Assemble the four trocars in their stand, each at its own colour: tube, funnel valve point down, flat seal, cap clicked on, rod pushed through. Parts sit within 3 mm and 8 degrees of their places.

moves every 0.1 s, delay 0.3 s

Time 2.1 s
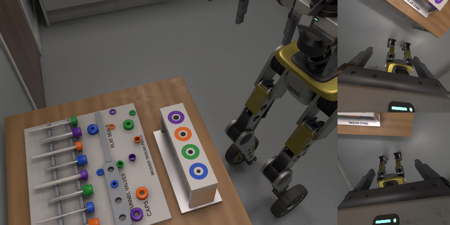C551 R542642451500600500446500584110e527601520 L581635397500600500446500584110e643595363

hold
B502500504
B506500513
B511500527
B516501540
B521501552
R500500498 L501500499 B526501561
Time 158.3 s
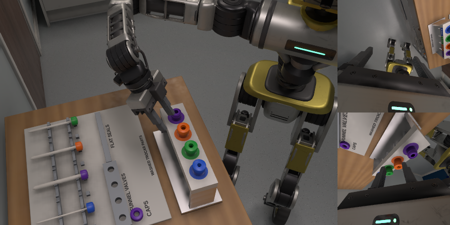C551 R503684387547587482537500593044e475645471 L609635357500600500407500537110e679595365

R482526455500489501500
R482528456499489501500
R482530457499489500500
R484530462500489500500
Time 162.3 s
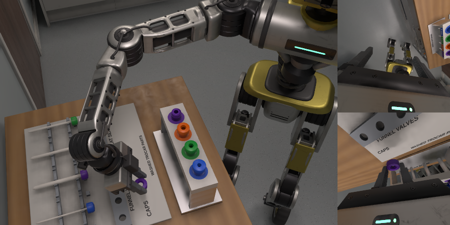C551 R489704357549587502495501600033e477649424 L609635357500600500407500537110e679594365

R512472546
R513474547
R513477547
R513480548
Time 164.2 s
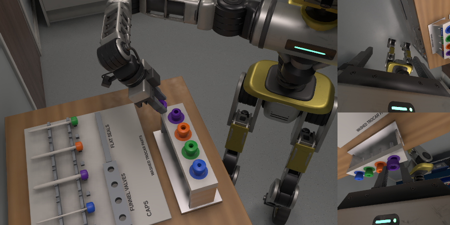C551 R501683402550587503494500600033e475645472 L609635357500600500407500537110e679595365

R515508501
R508508501
R503507500
R501506500
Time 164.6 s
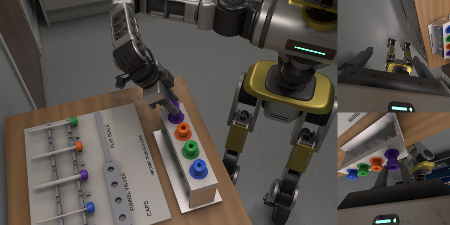C551 R511685403550587503494500600033e475645472 L609635357500600500407500537110e679595365

R500505500
R499504500
R499503500
R500503500
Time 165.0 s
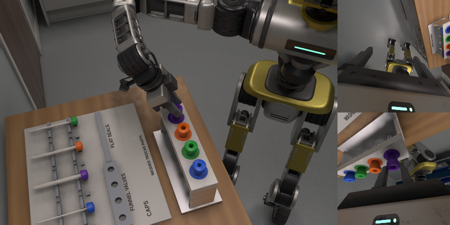C551 R512688403550586503494500600033e475646472 L609635357500600500407500537110e679595365

hold
R500501500
hold
hold
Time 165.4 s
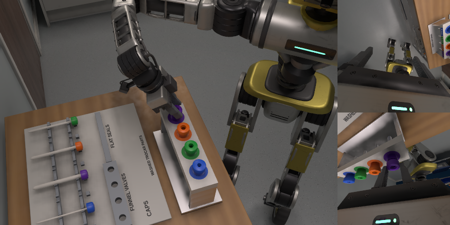C551 R512689403550586503494500600033e475646473 L609635357500600500407500537110e679595365

R500503500
R500506500
R500508500
R500510500
R500512500
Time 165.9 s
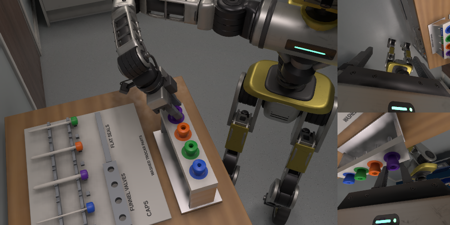C551 R512690403550586503494500600033e475646473 L609635357500600500407500537110e679595365

R500514500
R500514500
R500511500
R500505500
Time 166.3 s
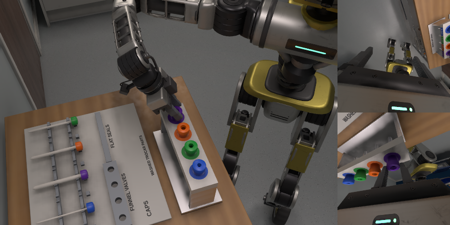C551 R512691403551586503494500600034e475646473 L609635357500600500407500537110e679594365

R500500500
R500496500
R500492500
R500492500
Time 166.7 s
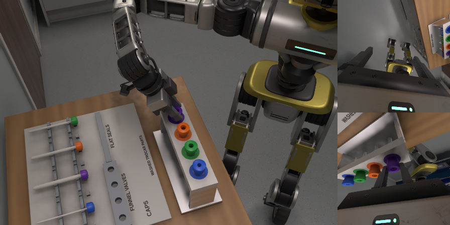C551 R512692403551586503494500600033e475646473 L609635357500600500407500537110e679595365

R500495500
hold
hold
hold
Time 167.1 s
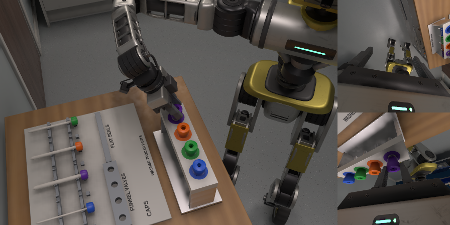C551 R512689403550587503494500600033e475646473 L609635357500600500407500537110e679595365

R499502500
R499505500
R500506500
R500505500500500500511
hold
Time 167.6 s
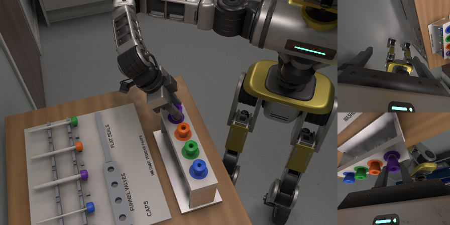C551 R512689403550586503494500600033e475646473 L609635357500600500407500537110e679594365

hold
hold
hold
hold
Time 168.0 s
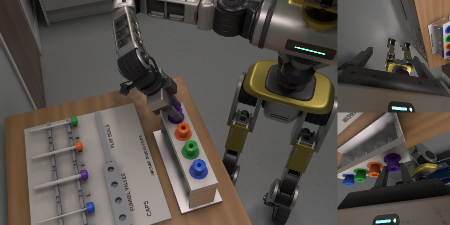C551 R512691403550586503494500600033e475646473 L609635357500600500407500537110e679595365

hold
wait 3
R499490499500500502500
R495481496499499504500
R483483483498498510500
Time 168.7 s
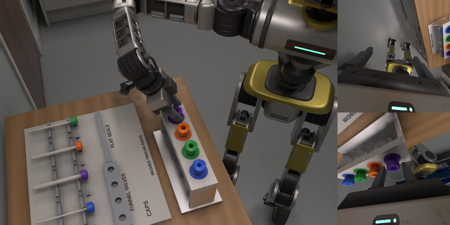C551 R512691403550586503494500600044e475646473 L609635357500600500407500537110e679595365

R471491471497497515493
R464499464497496518500
R462506462497496519500
R462511462497496519500
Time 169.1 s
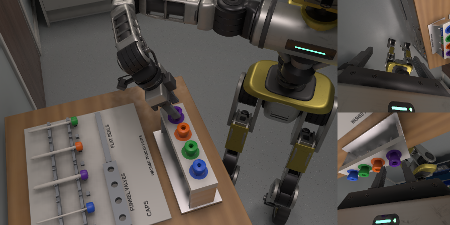C551 R508685400544590502493501600044e474645469 L609635357500600500407500537110e679595365

R462513463496496519500e499497471
R462515463496496520500e500498473
R462515463496496520500e501500474
R462518464496496519500e502502474
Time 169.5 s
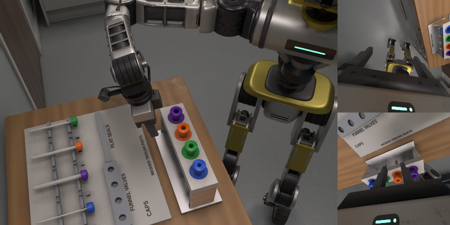C551 R493687384519598500487503599037e472644455 L609635357500600500407500537110e679594365

R462519464496496519500e503502475
R462521464496496520500
R462522464496496520500
R464525465496495519500
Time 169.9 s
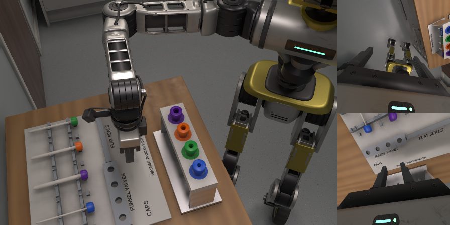C551 R477693368491599495480503598037e472644443 L609635357500600500407500537110e679595365

R466527468496495519500
R474526477497496516500
R484523485498498512500
R492514493498499506500
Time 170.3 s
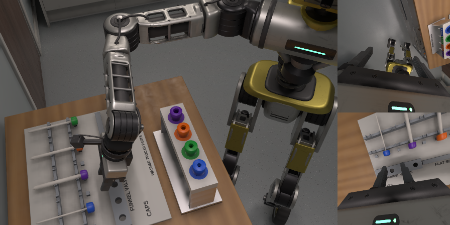C551 R461702353465593489474502596037e474646431 L609635357500600500407500537110e679595365

R498506498499499502500
hold
hold
hold
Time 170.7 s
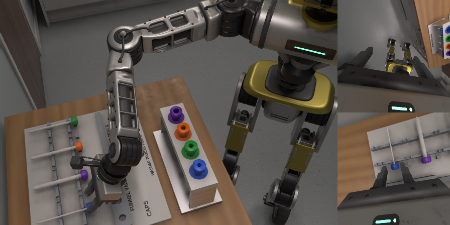C551 R453711346450585485470500595037e477651425 L609635357500600500407500537110e679595365

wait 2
R500509500
R499518500
R500522500
R500520500
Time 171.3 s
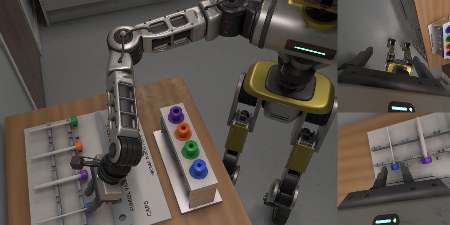C551 R453712346450585484470500595037e477651425 L609635357500600500407500537110e679595365

R500515500
R500510500
hold
hold
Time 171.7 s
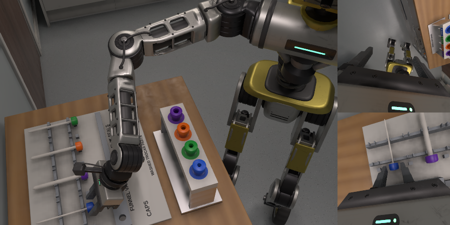C551 R453720346450585484470500595037e477654424 L609635357500600500407500537110e679595365

hold
R500500500499500500463
hold
R500500501500500500500
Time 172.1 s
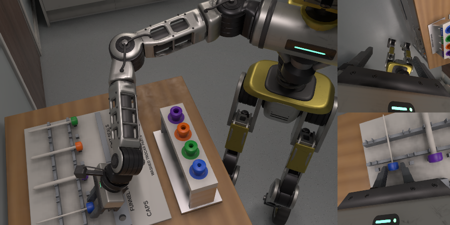C551 R453722346450585484470500595037e478655424 L609635357500600500407500537110e679595365

hold
R500500500
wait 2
R500489500
R501478500500500499500
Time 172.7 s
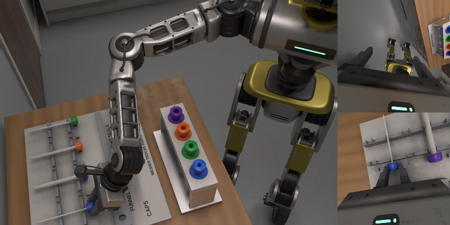C551 R453722346450585484470500595026e477655424 L609635357500600500407500537110e679595365

R507469501500502493500
R513465502501504486500
R518465502501505482500
R521467503501505481500
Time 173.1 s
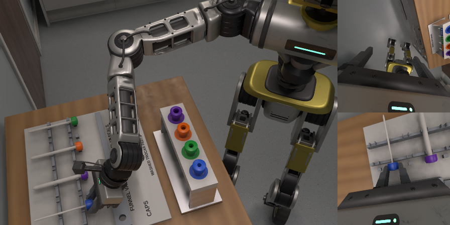C551 R453716346451586484470501595026e477653425 L609635357500600500407500537110e679595365

R524468504502504481500
R525468504502504482500
R526469503501505482500
R526470503501505481500
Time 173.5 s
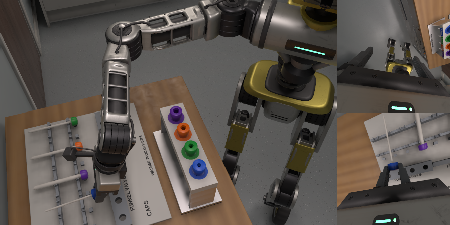C551 R461701347474596488478507597026e476648426 L609635357500600500407500537110e679595365

R526471504501505481500e501488497
R526471504501504481500e501490499
R526471504501505482500
R527471504501505481500
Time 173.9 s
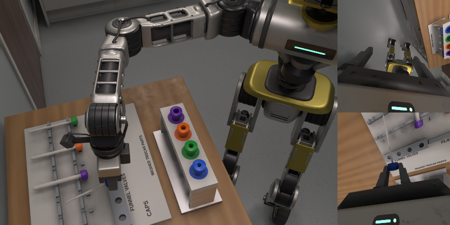C551 R473688349500599490487510599026e476644426 L609635357500600500407500537110e679595365

R527472504501505481500
R527472504501504481500
R527473504501504482500
R527473504501505482500
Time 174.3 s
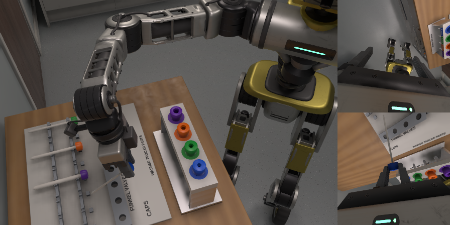C551 R484676351526596490497511599026e476641426 L609635357500600500407500537110e679595365

R528474505501505481500
R528474505501504481500
R528474504501504481500
R529475504501505481500
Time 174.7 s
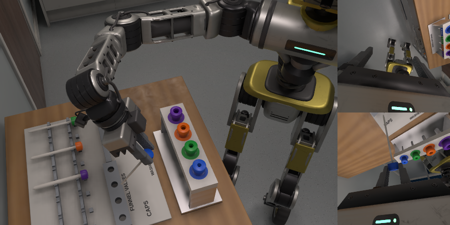C551 R496664353550586489506509599026e476640426 L609635357500600500407500537110e679595365

R530477505501505481500
R529480505501504482500
R524489504501503485500
R517498503501503489500
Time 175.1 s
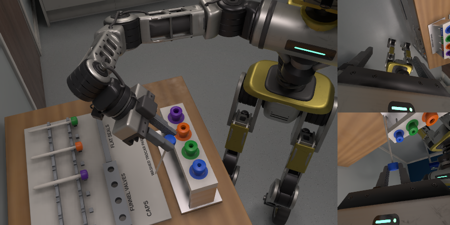C551 R508653354571569486515505599026e475642429 L609635357500600500407500537110e679595365

R509501501500502494500
hold
hold
hold
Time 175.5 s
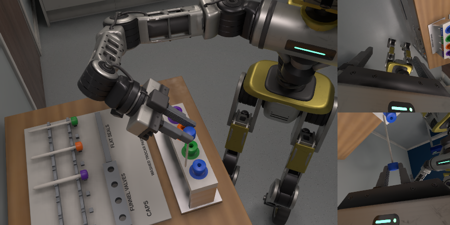C551 R517649356582554483521500598026e474645432 L609635357500600500407500537110e679595365

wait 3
R505500503
R511501506
R515501508500500499500e498499510
R515502508
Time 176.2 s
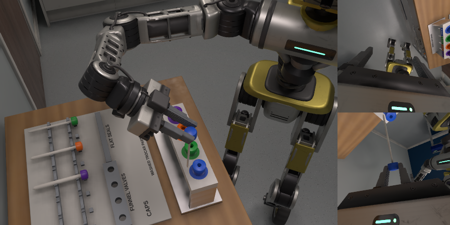C551 R517649356583553482521500598026e474646433 L609635357500600500407500537110e679595365

R511504506
R506506503
R502507501
R500509500
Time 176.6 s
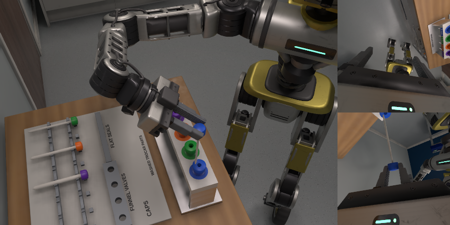C551 R523650359583553482521500598026e473645436 L609635357500600500407500537110e679594365

R500509500
R500508500
hold
hold
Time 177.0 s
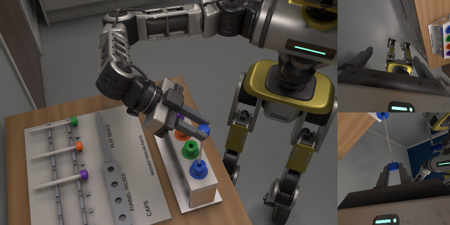C551 R525653360583553482521500598026e473647438 L609635357500600500407500537110e679594365

R500500500
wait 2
R500511500
R500523500
R500532500
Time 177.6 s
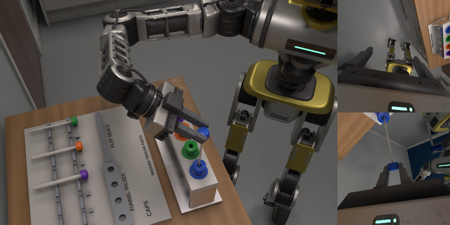C551 R525655360583553482521500598026e473647438 L609635357500600500407500537110e679594365

R500535500
R500537500
R500537500
R500536500
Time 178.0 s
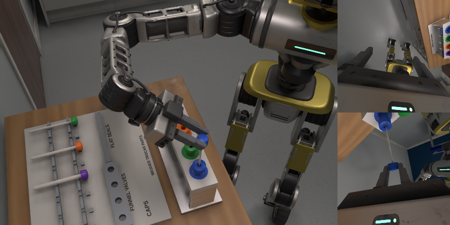C551 R525663360583553483521500598026e473650439 L609635357500600500407500537110e679594365

R500532500e500505503
R499525500e500503501
R499516500
R500508500
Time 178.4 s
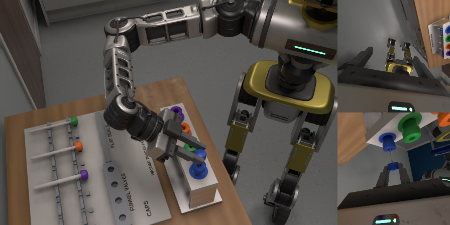C551 R525679360583552482521500598026e473655441 L609635357500600500407500537110e679594365

R500502500500500501511
hold
R500500500
hold
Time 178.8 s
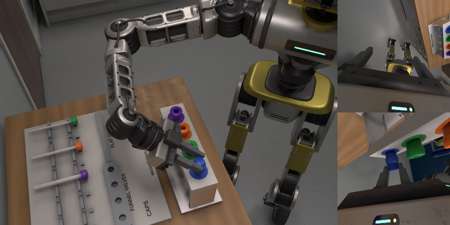C551 R525686360583552482521500598026e473656441 L609635357500600500407500537110e679595365

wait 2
R499490501500500501500
R495482503500499503500
R483483510500497509500
R470490519499496515500
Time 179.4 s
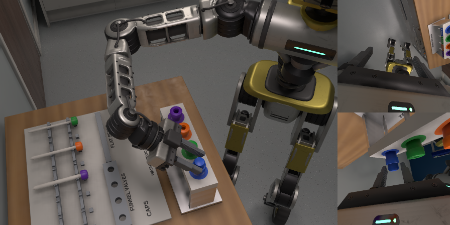C551 R525686360583553483521500598037e473656441 L609635357500600500407500537110e679595365

R463496523499496518500
R461502525499495518500
R461505525499495518500
R461507524500495518500
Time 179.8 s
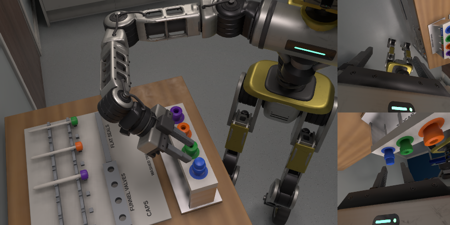C551 R516680365574566485516504599037e472652444 L609635357500600500407500537110e679595365

R461508524500495519500
R461509524499495519500
R461510525499495518500
R461511524499496518500
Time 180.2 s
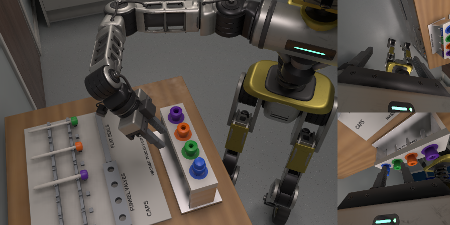C551 R499682376555583489508508599037e472649452 L609635357500600500407500537110e679595365

R461512524500496519500
R461512524500495519500
R461513524499495518500
R461513524499495518500
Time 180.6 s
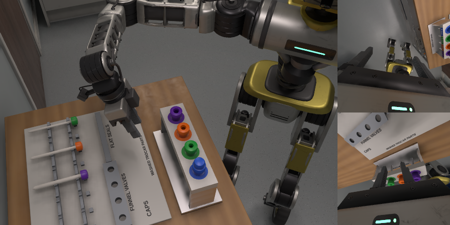C551 R482687386531595490498511599037e472647461 L609635357500600500407500537110e679595365

R461514524499496518500
R461514523499496518500
R462515524499495519500
R462515524499495519500
